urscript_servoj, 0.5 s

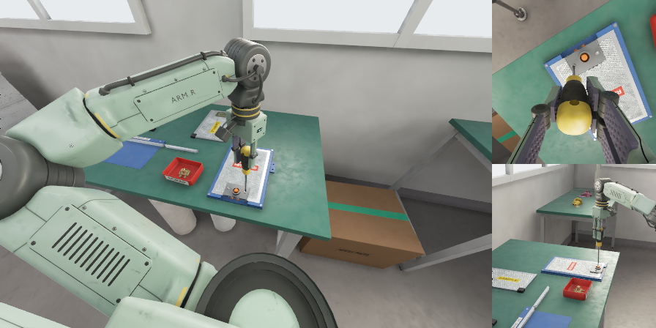R joints -84 112 64 122 -122 -98 -15, 562 96 192, 0 0 -100, 50 86 0, 31. Torso joints 560. Base. Head 13 47. Camera 234 18 530, 67 16 -73, 23 -97 0
servoj([-1.4730, 1.9533, 1.1256, 2.1243, -2.1345, -1.7142, -0.2543])
rq_move(190)
set_torso([0.560])
set_base([0.000, 0.000, 0.0000])
set_head([0.2313, 0.8180])

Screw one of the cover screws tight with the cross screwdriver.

servoj([-1.4867, 1.9549, 1.1306, 2.1245, -2.1318, -1.7092, -1.3693])
rq_move(209)
set_torso([0.561])
set_base([0.000, 0.000, -0.0001])
